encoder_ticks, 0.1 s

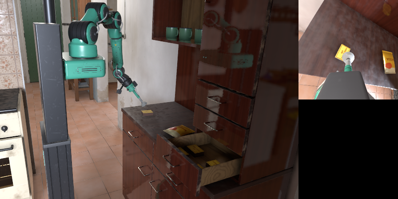R joints -46 54 33 82 77 -34 -59, 479 220 43, 58 -19 -79, 29 -86 42, 40. Torso joints 914. Camera -168 -1132 562, 43 85 -31, 90 -44 4
1525,2664,2429,2986,2928,1659,1375,40,914

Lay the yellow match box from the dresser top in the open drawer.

1522,2683,2385,2985,2990,1691,1283,40,914
